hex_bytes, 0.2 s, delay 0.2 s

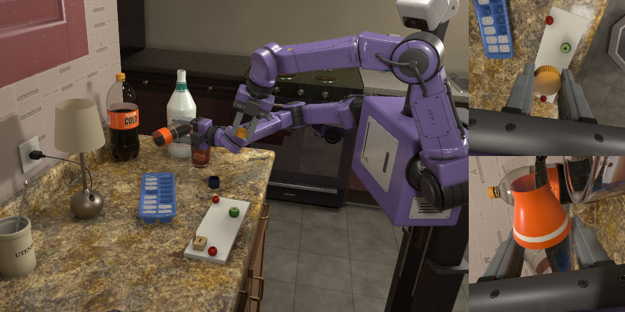R -167 533 1365, -90 2 43, 6 100 7, 58. L 40 424 1079, -26 95 14, 96 28 -10, 31. Base. Camera 701, 2 42 91, 100 -5 0

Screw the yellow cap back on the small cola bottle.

7377A083372A7F850D6FE800800800800800800C6C800800800
